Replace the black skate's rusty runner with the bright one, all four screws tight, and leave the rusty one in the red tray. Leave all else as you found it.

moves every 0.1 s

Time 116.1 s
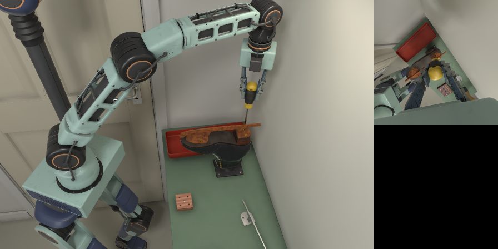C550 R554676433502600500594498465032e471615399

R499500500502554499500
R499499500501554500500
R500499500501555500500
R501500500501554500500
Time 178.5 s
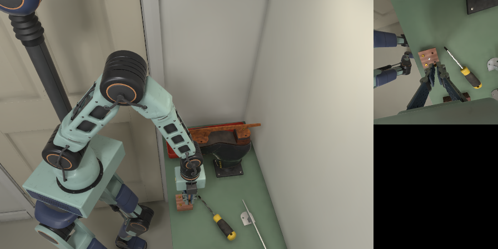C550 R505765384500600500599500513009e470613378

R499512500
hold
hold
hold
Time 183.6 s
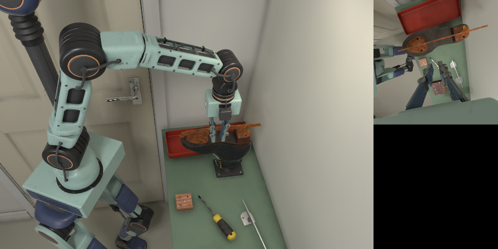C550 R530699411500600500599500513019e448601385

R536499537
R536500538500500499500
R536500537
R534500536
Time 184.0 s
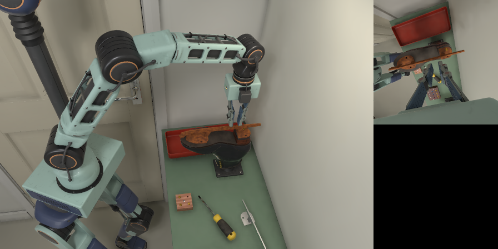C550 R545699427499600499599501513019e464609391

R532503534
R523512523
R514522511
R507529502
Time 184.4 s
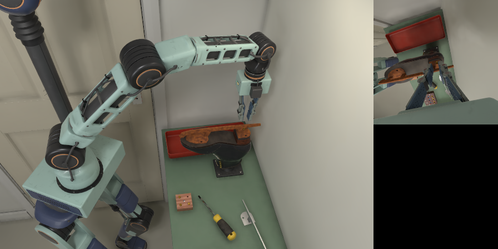C550 R554706435499600499599501512019e476619397

R502531498
R500524498
R500514499
hold
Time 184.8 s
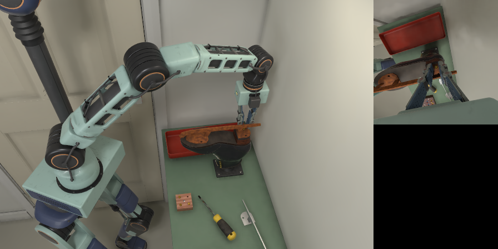C550 R554715435500600500599500512019e478621397

R500502499
hold
hold
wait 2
R500500501500500500489
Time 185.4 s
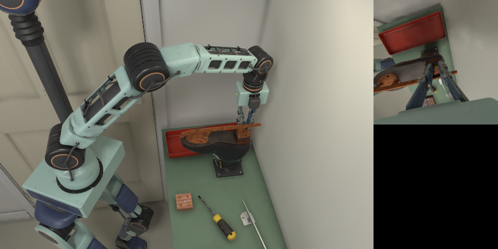C550 R554715435500600500599500512019e478621397

hold
hold
hold
hold
R500498500
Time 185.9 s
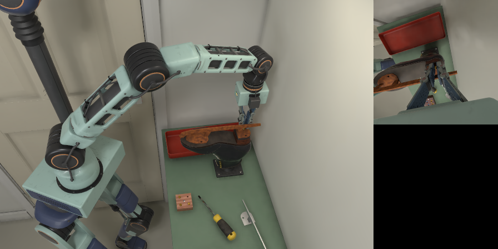C550 R554715435500600500599500512009e478621397

R500494500
R500486501
R499478502
R497470502
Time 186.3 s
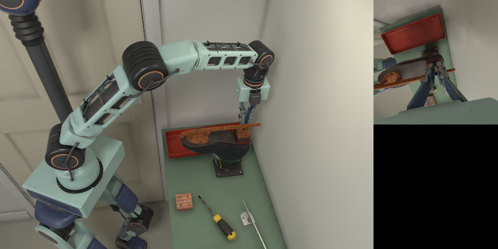C550 R554710435500600500599500513008e477620397

R494466499
R483476489
R472489477
R463497469
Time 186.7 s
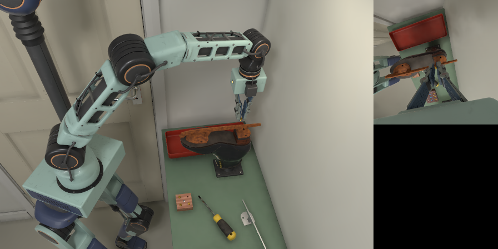C550 R547700431500600500599500513008e468612394

R460499466
R459500467
R459501466
R459501466
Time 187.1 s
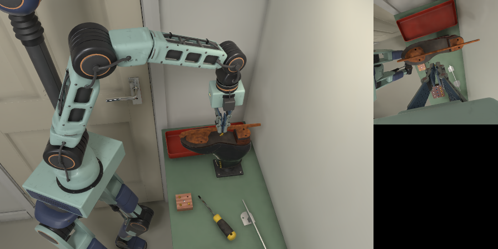C550 R530699416501600500599499513005e449601387

R462501468
R477501481
hold
hold
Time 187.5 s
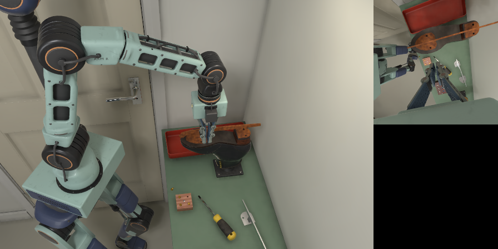C550 R519700407501600500599499513005e438597386

R501500501500500501500
R500500500
hold
R500500500
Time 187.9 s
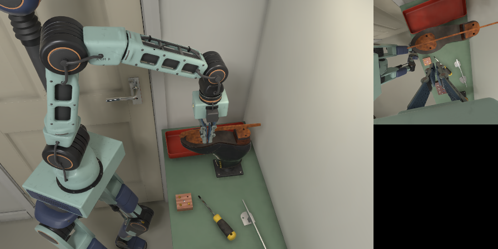C550 R519700407500600500599500513005e439597386

hold
hold
hold
hold
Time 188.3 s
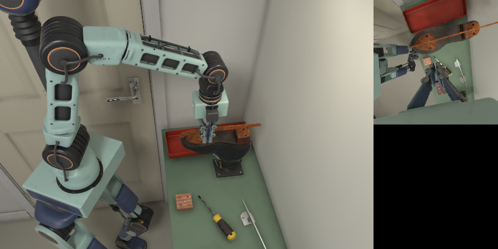C550 R519700407500600500599500513005e439597386

R501500501500501500517
R502500503500507500500
R503500506500516500500
R506500511500526500500
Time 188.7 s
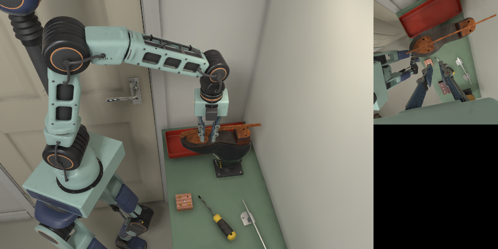C550 R520700409500600500600500495022e440598386

R508499515500534500500
R510499517500539500500
R509500517500540499500
R509500517500540499500
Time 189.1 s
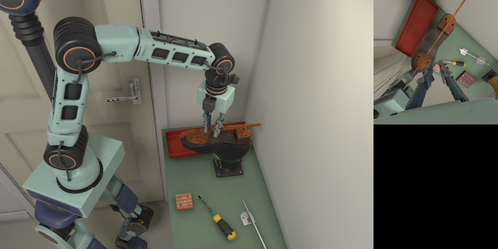C550 R524700416500600500581500441022e444599388

R510499518501542499500
R510500518501542500500
R509501517501540500500
R508504515500534500500
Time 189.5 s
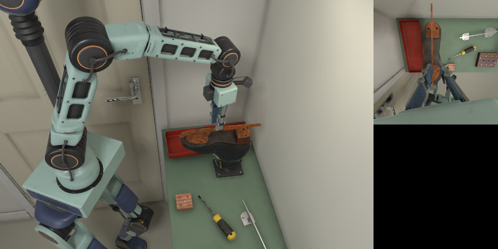C550 R528700424500600500533500405022e449601392

R506508511500527500500
R503515506500515499500
R501519502500505499500
R500517500
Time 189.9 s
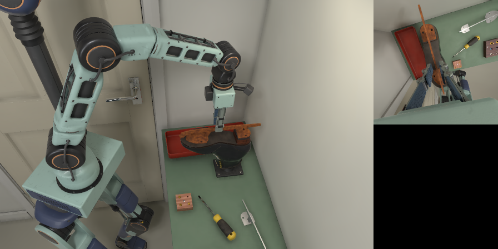C550 R529706427500600500514500401022e453603394

R500513500501500500500
R500507500
R500502500
hold
hold
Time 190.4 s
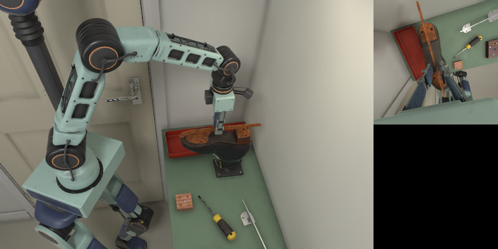C550 R529709427500600501513501401022e454604394

R500500500500500500478
hold
hold
hold
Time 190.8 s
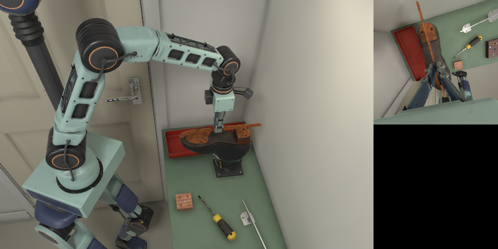C550 R529709427500600501513501401004e454604394

hold
hold
R500495501
R500486502
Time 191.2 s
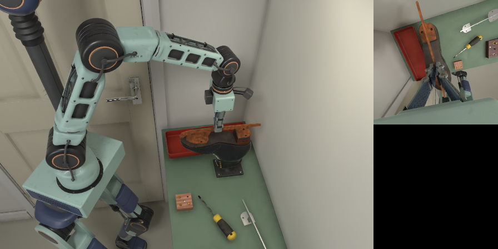C550 R529709427500600501513501401004e454604394

R498479511
R494478526
R491483539
R490491543
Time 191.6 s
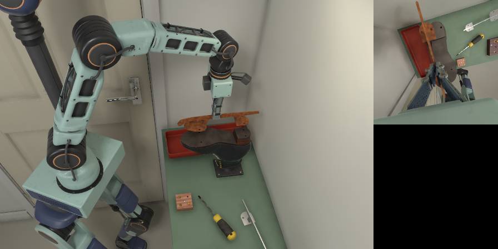C550 R527701437500600500513500401004e452603397

R491504540500499500500
R493520534
R495534526501499500500
R496542518501499500500
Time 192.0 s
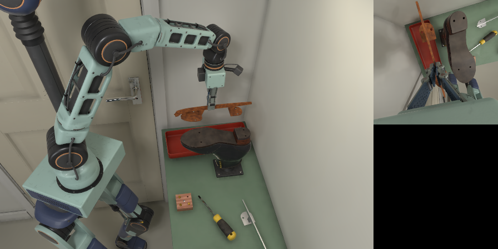C550 R524710452500600500515500401004e457607404

R496546514
R497546512500499500500
R498546512
R497546512
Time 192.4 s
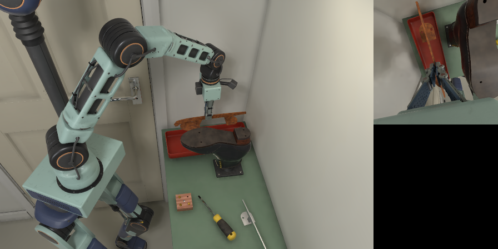C550 R523731458501600500516500401004e465613410

R497545511
R498544509500499500500
R499537506
R499526503
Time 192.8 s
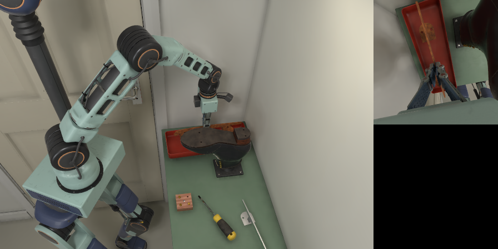C550 R522752463500600500516500401004e472623417

R500513500
R500504499
hold
hold
hold
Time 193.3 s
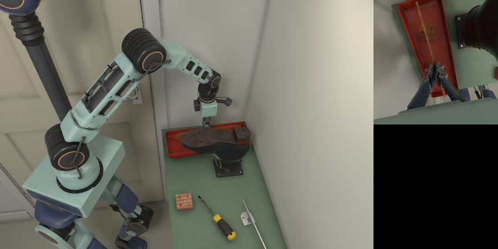C550 R522756463501600500516500401004e474625418

hold
R494501499
R489505498
R489511498
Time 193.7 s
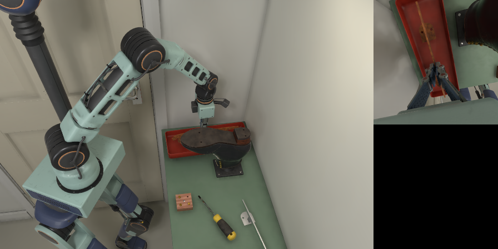C550 R519758462501600500516500401004e473624418

R493516499500500501500
R497517499
R499514499
R500508500
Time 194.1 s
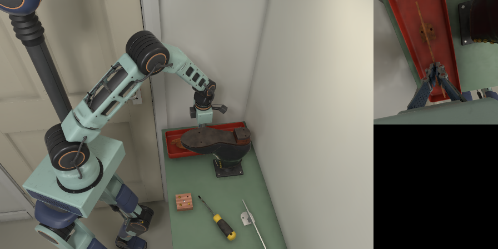C550 R518766462500600500516500401004e476628420

R499505500
hold
R500499500
hold
hold
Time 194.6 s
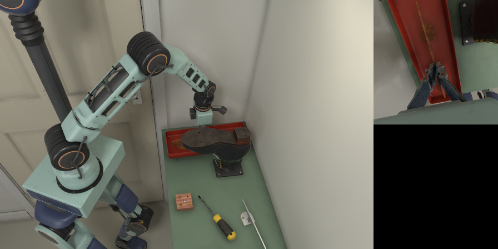C550 R518767462500600500516501401004e476629421

R500501500500500500518
hold
hold
hold
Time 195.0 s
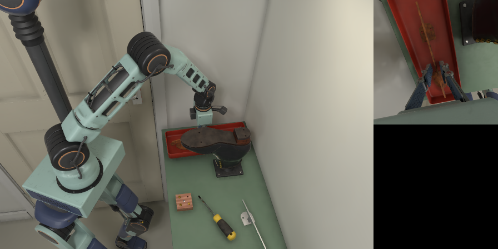C550 R518767462500600501516501401024e476629421

hold
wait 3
R500489500
R500477499500499500503
R501464496500496500503
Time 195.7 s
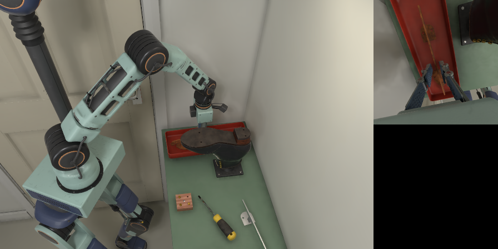C550 R518762462500600501517501401027e475626420

R502455493500492500500
R504451490500488500500
R505449489500486500500
R505449488500485501500
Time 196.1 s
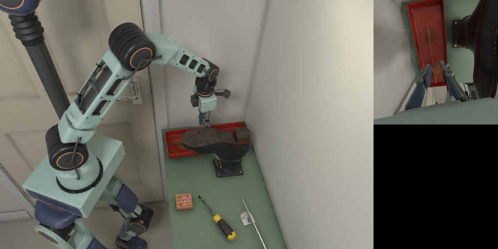C550 R519741458501600501533501406027e467615410

R505450488499485501500
R506450487499485500500
R506451485499485500500
R510459476500484501500
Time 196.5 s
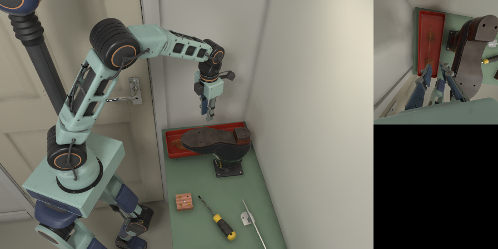C550 R522718452501600501554500416027e460608402

R515469467500482501500
R519482458499483500500
R521493454499484500500
R521500453500485501500
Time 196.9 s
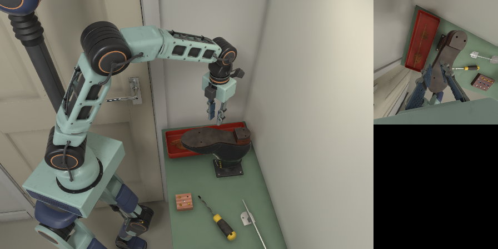C550 R529709435501600501574500432027e458605393

R522501451500485500500
R521502452499485500500
R521503453499485500500
R521509454499485500500
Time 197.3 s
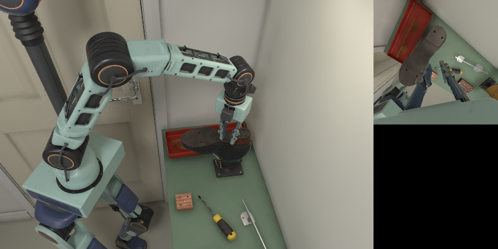C550 R539710413500600501587501451027e461607385

R521515454500484499500
R520522457500484499500
R518527460499485500500
R518530461499486500500
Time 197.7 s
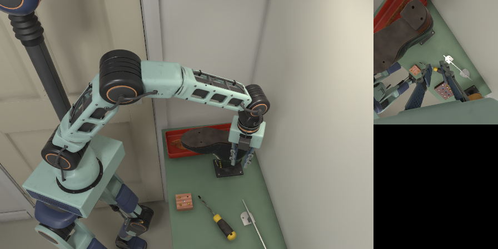C550 R548719394500600501596500473027e468612376

R517531461499486499500
R517531461500485499500
R517531461500485500500
R518530462499485499500
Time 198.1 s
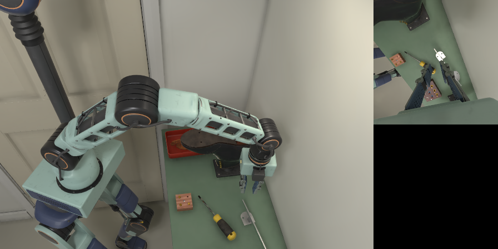C550 R555733376500600501600500495027e477622367

R518531461499485499500
R518530462500485499500
R518532462500485499500
R516533465500487499500
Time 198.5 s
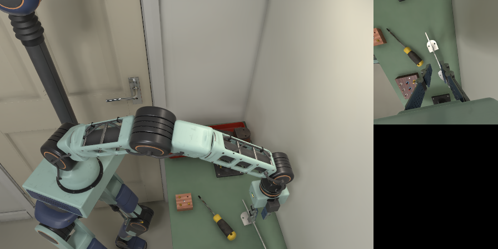C550 R563747359500600501598500518027e484635357

R514534470499489499500
R509530481499492499500
R504522492
R501511498
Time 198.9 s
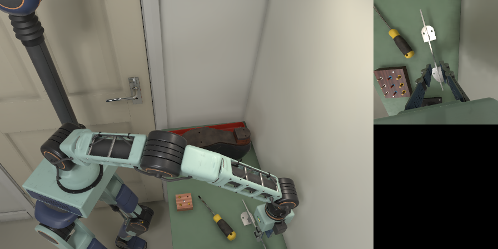C550 R567760350501600501595499530027e489646352

hold
R500500501500500500500
hold
hold
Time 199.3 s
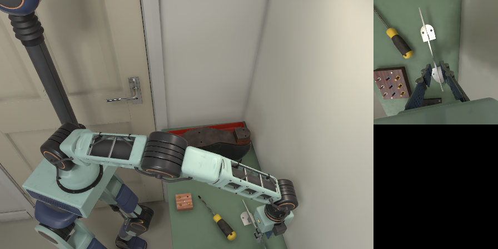C550 R567761350501600501595499530027e489647352

hold
R498504501
R497509501
R498512500
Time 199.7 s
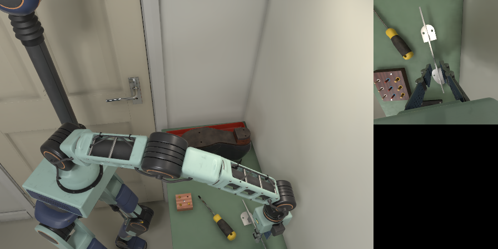C550 R566763350501600501595499530027e489647352

R500511500
R500510500
R500508500500500500473
R500505500
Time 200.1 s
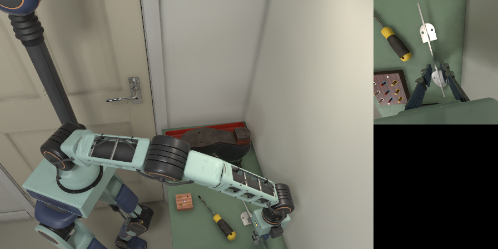C550 R566767350501600501595499530025e491650351

hold
hold
hold
hold
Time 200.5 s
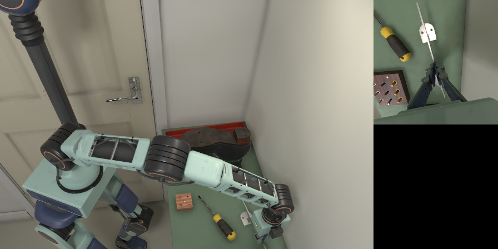C550 R566768350501600501595499530004e491650351

R500498500
R500490500
R499479501500502500500
R495465508499508500500
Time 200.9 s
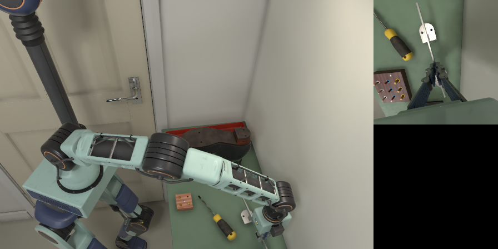C550 R566762351500600501596499527004e490647352

R490454516499515500500
R487452522500519500500
R485454524500522500500
R484456526500523500500
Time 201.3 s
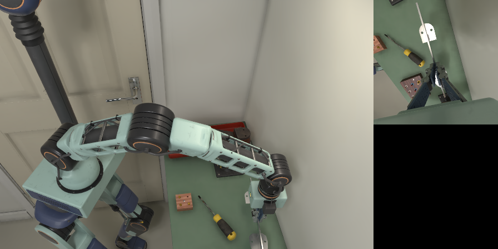C550 R560743360501600500600499496004e482631358

R484455527500523500500
R484455527500522500500
R485455527500523500500
R485455527500523500500
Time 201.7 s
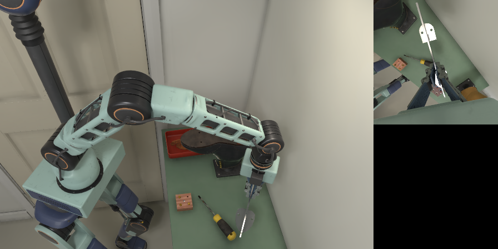C550 R553723373501600500592499461004e473618368

R485456528501522501500
R485457529501522500500
R485460531500523500500
R482466537500524500500
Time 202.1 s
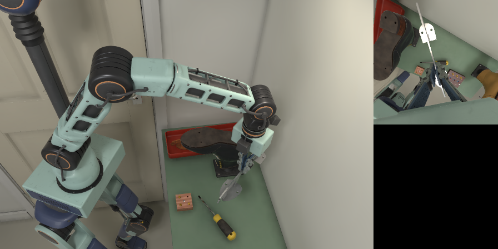C550 R547706386501600500573500431004e463609376

R480475541500525500500
R479487544500524501500
R480496546500522501500
R480501549501522500500
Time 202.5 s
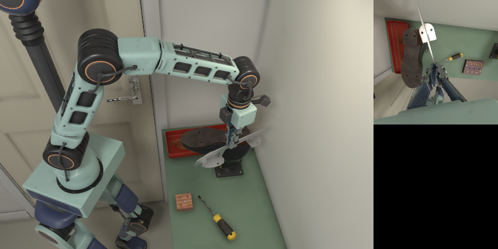C550 R538702406500600500544500410004e456604385

R480501548501522500500
R480502545500520500500
R484505539500517500500
R490510526501511500500
